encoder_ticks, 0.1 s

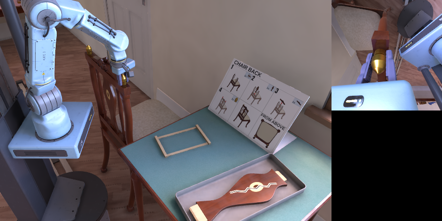R joints 42 18 76 131 -38 55 -106, 360 130 981, -1 0 -100, -63 -78 0, 28. Torso joints 473. Base. Camera 572 -908 1645, -1 78 -62, 100 1 0
2524,2251,2914,3541,1615,2675,846,28,473,0,0,2048

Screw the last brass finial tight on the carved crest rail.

2461,2202,2829,3543,1688,2652,1102,0,473,0,0,2048
